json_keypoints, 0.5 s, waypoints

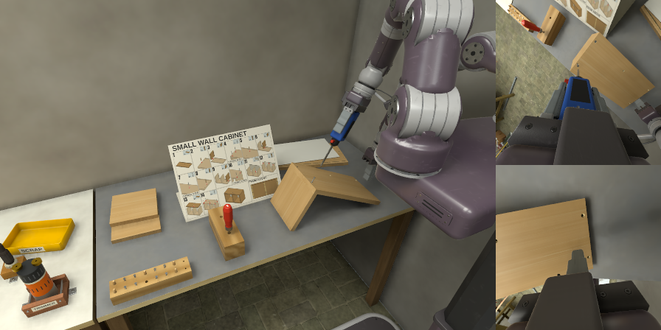R 444 -137 885, -1 23 -97, -2 -97 -23, 0. L 415 67 1167, 0 44 -90, 43 -81 -40, 46. Base. Camera -307 698 1659, 76 -31 -57, -39 -92 -2
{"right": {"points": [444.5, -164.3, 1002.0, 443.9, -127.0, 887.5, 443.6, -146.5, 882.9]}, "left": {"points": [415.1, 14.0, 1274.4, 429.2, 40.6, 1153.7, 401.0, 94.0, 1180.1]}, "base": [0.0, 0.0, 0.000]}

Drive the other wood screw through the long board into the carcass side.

{"right": {"points": [444.0, -164.2, 1002.0, 443.7, -126.9, 887.5, 443.4, -146.4, 882.9]}, "left": {"points": [414.1, 13.6, 1275.8, 426.6, 44.1, 1157.0, 401.0, 89.0, 1179.2]}, "base": [-0.1, 0.0, 0.000]}
